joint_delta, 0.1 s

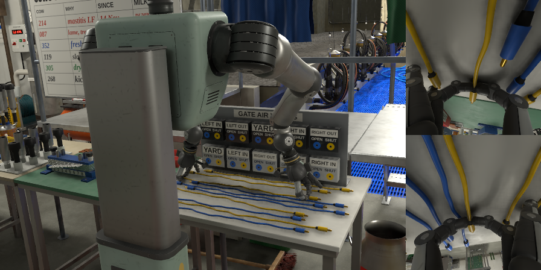R joints 71 9 -120 52 -66 -14 142, 579 -222 5, 8 -37 -93, 100 0 8, 3, tips 0 -17 129, 23 94 136, 0 4 132, -23 88 141. L joints 59 28 -90 57 -67 -37 118, 578 333 1, 10 37 -92, -99 0 -11, 1, tips 0 12 127, 23 -96 135, 0 -7 129, -23 -78 144. Torso joints 861. Base. Camera -842 -633 668, 83 49 -27, 50 -87 -6

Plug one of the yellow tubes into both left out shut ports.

R495495498487503505494509t500500501i500507493m500512498r500513489 L499493498487498504494499t500480485i500506504m500531471r500501500 B500500500
